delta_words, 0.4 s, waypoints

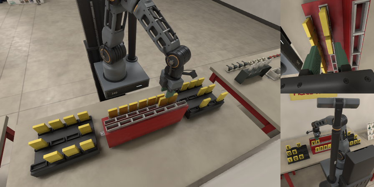R 157 470 424, 0 100 0, 39 -1 -92, 32. Base. Camera 658, 5 76 65, 100 -6 0

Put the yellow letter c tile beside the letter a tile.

R right 61 up 2 away 55 tipaway 0
